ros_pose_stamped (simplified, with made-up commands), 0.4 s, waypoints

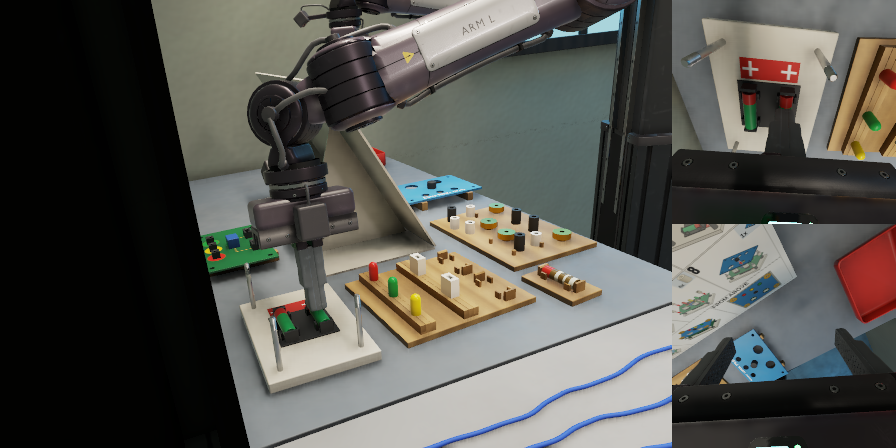R 426 -115 213, 0 0 -100, 0 -100 0, 110. L 435 445 43, -7 16 -98, -90 -44 -1, 0. Base. Camera 335 938 322, 13 -93 -36, -99 -10 -9
right_pose: {position: {x: 0.4260, y: -0.1148, z: 0.2126}, orientation: {x: -1.000, y: 0.000, z: -0.001, w: 0.001}}
right_gripper: {position: 0.1100}
left_pose: {position: {x: 0.4354, y: 0.4447, z: 0.0431}, orientation: {x: -0.846, y: 0.526, z: 0.072, w: 0.051}}
left_gripper: {position: 0.0000}
base: {forward: 0.0000, left: 0.0000, turn_left: 0.000}

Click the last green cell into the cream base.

right_pose: {position: {x: 0.4297, y: -0.1120, z: 0.2116}, orientation: {x: -1.000, y: 0.000, z: 0.001, w: -0.001}}
left_pose: {position: {x: 0.4342, y: 0.4434, z: 0.0431}, orientation: {x: -0.845, y: 0.527, z: 0.076, w: 0.047}}
base: {forward: 0.0002, left: 0.0000, turn_left: -0.001}
